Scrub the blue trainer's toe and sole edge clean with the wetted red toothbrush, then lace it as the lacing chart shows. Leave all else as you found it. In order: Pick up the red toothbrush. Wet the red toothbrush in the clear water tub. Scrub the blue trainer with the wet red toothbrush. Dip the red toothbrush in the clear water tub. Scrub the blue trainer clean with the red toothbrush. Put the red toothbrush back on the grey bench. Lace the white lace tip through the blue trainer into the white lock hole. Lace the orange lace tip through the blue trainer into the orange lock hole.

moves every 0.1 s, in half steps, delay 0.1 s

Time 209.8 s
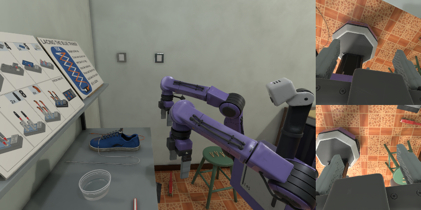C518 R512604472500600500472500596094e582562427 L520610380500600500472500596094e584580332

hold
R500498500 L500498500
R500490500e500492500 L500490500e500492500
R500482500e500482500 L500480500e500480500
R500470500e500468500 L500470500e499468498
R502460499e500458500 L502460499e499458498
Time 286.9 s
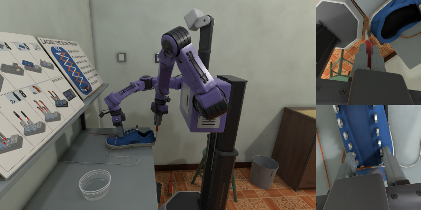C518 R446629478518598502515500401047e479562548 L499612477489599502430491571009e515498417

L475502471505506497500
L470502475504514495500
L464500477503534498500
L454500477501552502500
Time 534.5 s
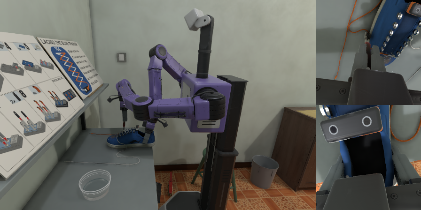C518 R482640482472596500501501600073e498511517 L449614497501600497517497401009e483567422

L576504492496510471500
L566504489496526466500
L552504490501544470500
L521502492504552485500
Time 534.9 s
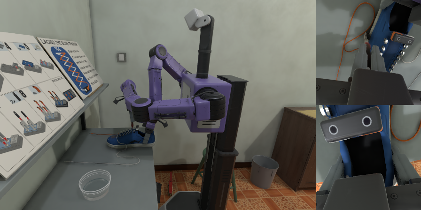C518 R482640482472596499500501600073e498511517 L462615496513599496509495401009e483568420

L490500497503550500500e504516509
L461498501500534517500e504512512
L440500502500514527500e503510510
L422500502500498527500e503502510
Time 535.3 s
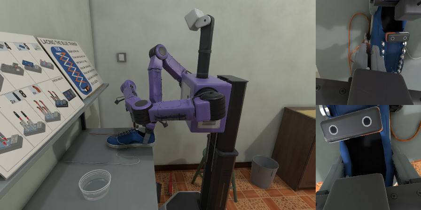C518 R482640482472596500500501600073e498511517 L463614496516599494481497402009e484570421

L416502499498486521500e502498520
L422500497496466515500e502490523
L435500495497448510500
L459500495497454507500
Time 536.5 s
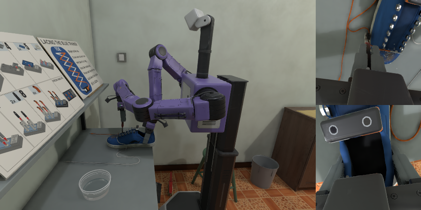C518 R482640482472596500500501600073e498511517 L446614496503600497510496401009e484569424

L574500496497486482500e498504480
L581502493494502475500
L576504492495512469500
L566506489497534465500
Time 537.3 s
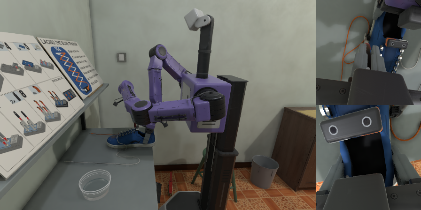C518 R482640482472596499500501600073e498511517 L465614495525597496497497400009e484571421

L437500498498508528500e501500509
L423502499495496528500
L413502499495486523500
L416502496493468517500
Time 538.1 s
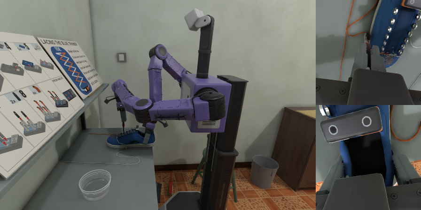C518 R482640482472596499500501600073e499511517 L447614495509600498512497401009e484570425

L573502499495490489500
L582502498495502479500e500504483
L576504492496510471500
L566504489497534465500
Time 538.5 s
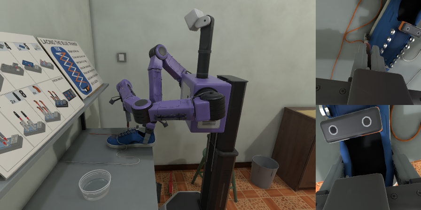C518 R482640482472596499500501600073e498511517 L456614496511599499523496403009e484570421

L553504489501556470500
L523502491501558484500
L492500496500544500500e504508516
L462500498499524516500
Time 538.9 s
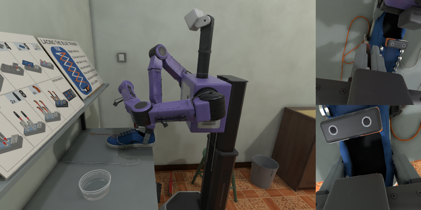C518 R482640481472596499500501600073e498511517 L465614495525597496498497400009e484572420

L438500500495508528500
L420500498497496530500
L412502497495486523500e504492522
L415500495494468519500e504490522
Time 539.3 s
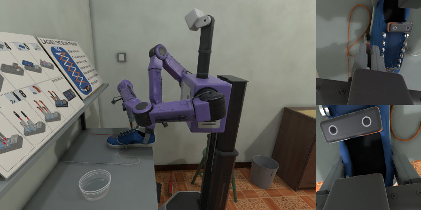C518 R482640482472596499500501600073e498511517 L458614495515599496489497401009e485573423

L431502493492452516500e501486519
L468500496493444510500e497486507
L508500501492448506500
L544500500493468500500
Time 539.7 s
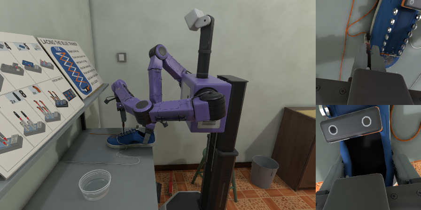C518 R482640482472596499500501600073e498511517 L447614495510600498512497401009e485572425

L572500498494490492500
L581502496494502477500e500502486
L577504494494510467500
L567506491497532465500
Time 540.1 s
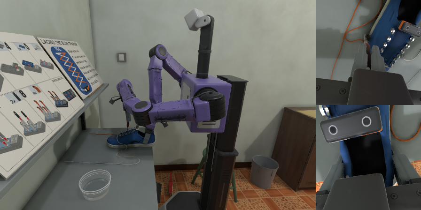C518 R482640482472596499500501600073e498511517 L456614496510599499523497403009e484572421

L553506489499556468500
L523504491501558484500
L492500496500544500500e504506516
L462500498499524516500
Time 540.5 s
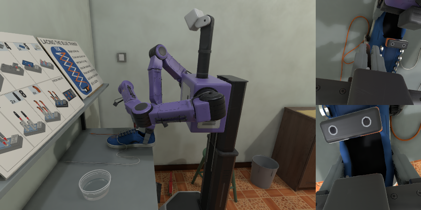C518 R482640481472596499500501600073e498511517 L465614495525597496498497400009e484574421

L437500498498508528500
L420500498497496530500
L413500499495486523500e505494524
L420500496494472516500e503492528
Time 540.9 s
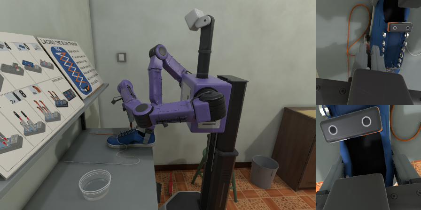C518 R482640481472596499500501600073e498511517 L458614495515599496489498401009e485575423

L434502493496462508500
L457502509495468506500
L474502521
L487500524
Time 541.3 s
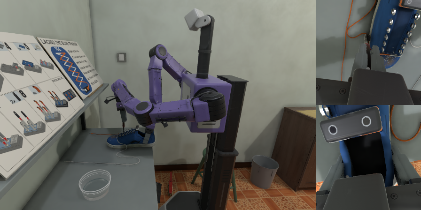C518 R482640482472596499500501600073e498511517 L447614495511599497506497400009e485573427

hold
R499508506
hold
hold
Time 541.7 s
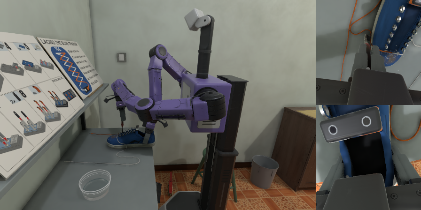C518 R482640482472596499501501600073e498511517 L445614498509599495509494401009e486571432

hold
L507450507499470513500
L511404505497440524500e484442474
L498390467498418528500e477428438
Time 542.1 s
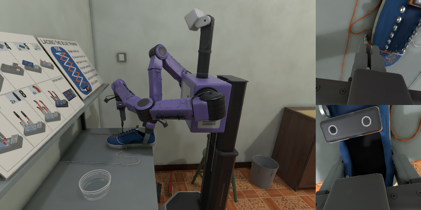C518 R482640482472596499501501600073e498511517 L446613498508600496513495401009e486571431

L479416416498412521500e481438405
L464448371501408512500e485456376
L464470346503408505500e495468363
L473484335505408504500e509476351
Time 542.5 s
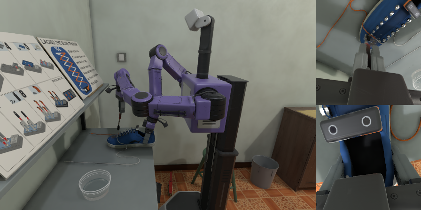C518 R482640482472596500501501600073e499511517 L444597488495600496559499419009e482560417

L486490330505408506500e522476346
L501492327507408510500e541480338
L512494324507408513500e560480336
L521496323509408513500e576488342
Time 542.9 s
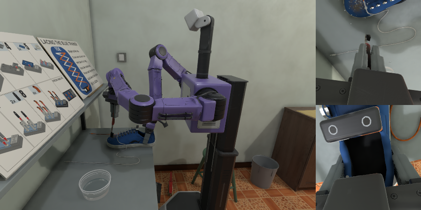C518 R482640482472596500501501600073e499511517 L441594460492600497592506461009e485557391

L523498323509410513500e592494350
L525498322509410513500e604494364
L527498321512410513500e616496377
L530498319515408514500e630504387
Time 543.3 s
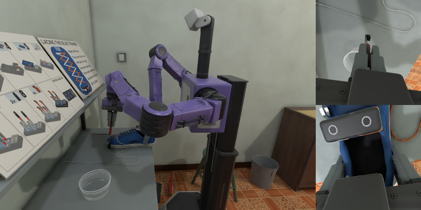C518 R482640482472596500501501600073e498511517 L445593430485599497598515513009e500555365

L531496317516408516500e641504401
L533496316518410514500e650506414
L532496325518416514500e643508435
L523498375511440509500
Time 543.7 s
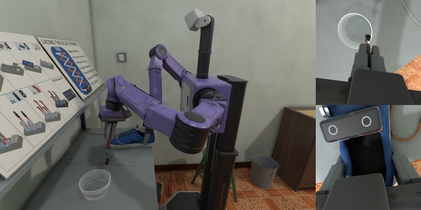C518 R482640482472596500501501600073e499511517 L450593400478597497576520562009e523556347

L513500432505468504500
hold
hold
hold
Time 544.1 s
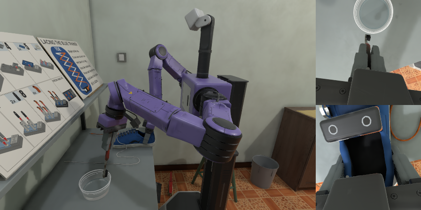C518 R482640482472596500501501600073e498511517 L453593384475597496556518581009e536557342

L498500501
L483512510
L455534523
L433556533500500500500
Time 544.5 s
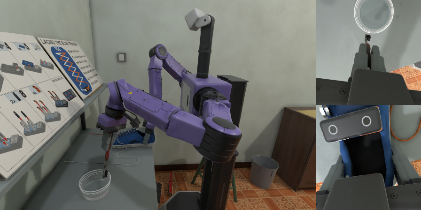C518 R482640482472596500501501600073e498511517 L453593384475597496556518581009e535557342

L427568535
L439570529
L461568518
L479568508
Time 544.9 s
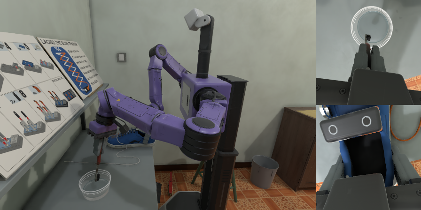C518 R482640482472596500501501600073e499511517 L442603389475597496556518581009e525559346

L490566503
L490554497
L487532489
L494514495
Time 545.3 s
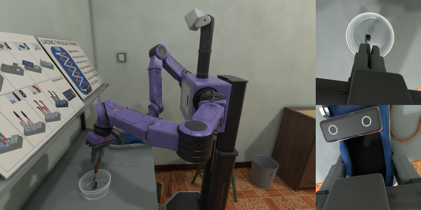C518 R482640482472596500501501600073e498511517 L439614390475597496556518581009e523561347

L508506514e500506500
L514506522e500506500
L505502511e500504500
L495482496e500496500
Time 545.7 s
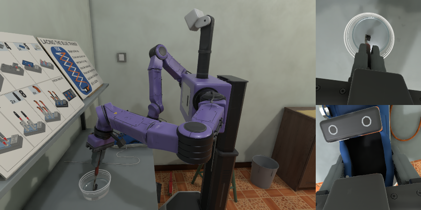C518 R482640482472596500501501600073e499511517 L440616391475597496556518581009e523562347

L493454490e500490500
L497428495
L503410500500500503500
L503408510510482503500
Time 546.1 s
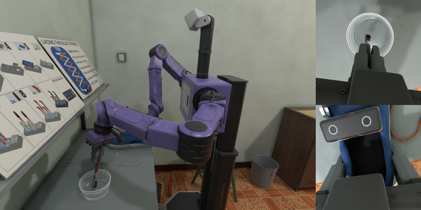C518 R482640482472596500501501600073e499511517 L439610390474597496556518581009e523561347

L499414523527454503500
L492426533545426497500
L487436537553412489500e486484508
L486454535557408484500
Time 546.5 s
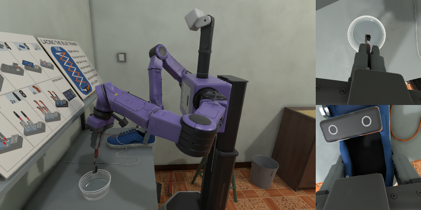C518 R482640482472596500501501600073e498511517 L439595393473596502537508593009e523556347

L491476531556408479500
L500498527555406480500
L509516526553406482500
L514526527555406480500
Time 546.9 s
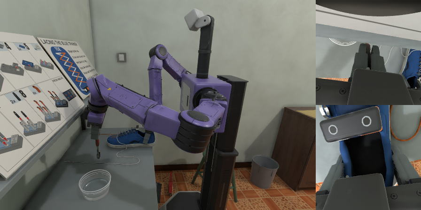C518 R482640482472596500501501600073e499511517 L438589398477595520482475595009e522554347

L515530528556408475500e540516481
L514532529555410468500e529518486
L511530532556414458500e517518493
L507532537555418450500
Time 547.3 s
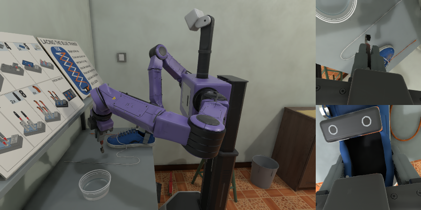C518 R482640482472596500501501600073e499511517 L441594403474589537433456559009e528556344

L505530541555422443500
L504528544553424440500
L507528547552426438500
L509526550551426437500
